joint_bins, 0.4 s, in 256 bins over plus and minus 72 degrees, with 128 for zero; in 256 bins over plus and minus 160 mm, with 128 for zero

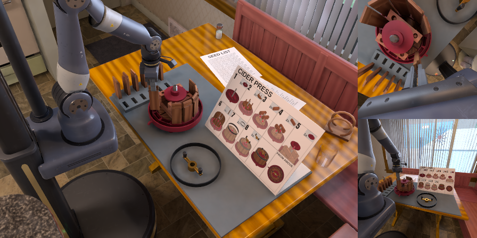R joints -4 17 113 0 49 34, 374 25 959, 0 0 -100, -49 -87 0, 7. Torso joints 513. Base. Camera -15 -916 1862, 32 60 -73, 88 -48 0

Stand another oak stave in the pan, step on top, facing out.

144 133 124 128 127 151 0 128 128 128 128
